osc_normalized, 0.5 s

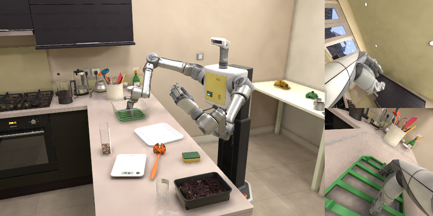R 599 -475 22, 8 -2 -100, -22 -98 0, 103, tips 9 -9 133, 25 111 135, 7 110 135, -11 111 132. L 708 355 442, -24 -87 44, -88 0 -48, 24, tips 15 -30 134, 25 -70 135, 7 -70 135, -11 -71 131. Base. Camera 1456 1376 791, -50 -80 -34, -84 54 -2

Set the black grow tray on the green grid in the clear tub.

[0.003, 0.002, 0.162, 0.000, 0.000, 0.000, -0.98, 0.000, 0.000, 0.000, -0.006, 0.001, 0.000, 0.000, 0.000, 0.000, 0.000, 0.000, 0.000, 0.001, -0.002, 0.000, 0.000, 0.000, 0.000, 0.54, 0.000, 0.000, 0.000, 0.000, 0.000, 0.000, 0.000, 0.000, 0.000, 0.000, 0.000, 0.000, 0.000, 0.000, 0.000]
